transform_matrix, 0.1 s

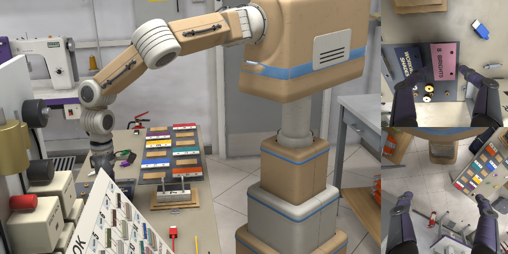R 284 31 528, 0 0 -100, 0 100 0, 126, tips 0 -74 146, 0 74 147. L 84 700 44, 0 -1 -100, -82 58 -1, 60, tips 0 39 146, 0 -38 146. Base. Camera -803 1058 623, 75 -55 -38, -61 -79 -6
right matrix: -1.000 0.000 -0.003 0.284 0.000 1.000 0.000 0.031 0.003 0.000 -1.000 0.528; gripper: 0.126; thumb: 0.000 -0.074 0.146; index: 0.000 0.074 0.147
left matrix: -0.576 -0.818 0.003 0.084 -0.818 0.576 -0.008 0.700 0.005 -0.007 -1.000 0.044; gripper: 0.060; thumb: 0.000 0.039 0.146; index: 0.000 -0.038 0.146
base: 0.000 0.000 0.000

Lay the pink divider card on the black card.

right matrix: -1.000 0.000 -0.004 0.283 0.000 1.000 -0.002 0.030 0.004 -0.002 -1.000 0.528
left matrix: -0.576 -0.818 0.004 0.084 -0.818 0.576 0.000 0.701 -0.002 -0.003 -1.000 0.041; index: 0.000 -0.037 0.146
